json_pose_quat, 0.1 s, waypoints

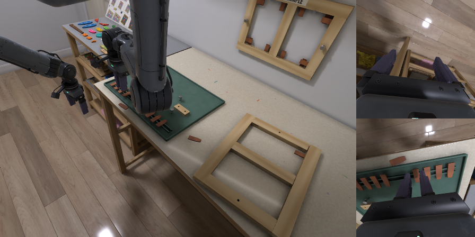R 168 41 868, 0 0 -100, 20 98 0, 24. L 61 269 694, 0 0 -100, 0 100 0, 94. Base. Camera -306 -559 1395, 61 38 -69, 58 -81 6
{"right": {"position": [0.168, 0.041, 0.868], "rotation": [0.001, 0.098, 0.995, 0.000], "gripper": 0.024}, "left": {"position": [0.061, 0.269, 0.694], "rotation": [0.000, 0.000, 1.000, 0.000], "gripper": 0.094}, "base": [0.000, 0.000, 0.000]}

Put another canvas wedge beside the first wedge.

{"right": {"position": [0.168, 0.041, 0.867], "rotation": [0.001, 0.097, 0.995, 0.001]}, "base": [0.001, 0.000, 0.000]}
